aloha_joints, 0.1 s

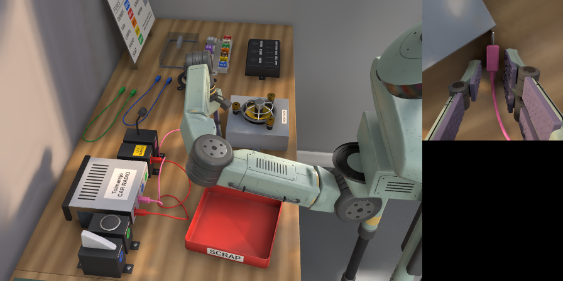R joints -11 105 84 94 64 101 125, 594 -297 23, -18 11 -98, 52 85 -1, 25. Torso joints 549. Base. Camera 482 786 960, 8 -74 -66, -99 -11 0
[-0.188, 1.838, 1.472, 1.643, 1.117, 1.770, 2.190, 0.21, 0.549, 0.000, 0.000, 0.000]

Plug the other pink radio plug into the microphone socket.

[-0.187, 1.838, 1.472, 1.642, 1.117, 1.771, 2.190, 0.00, 0.549, 0.000, 0.000, 0.000]
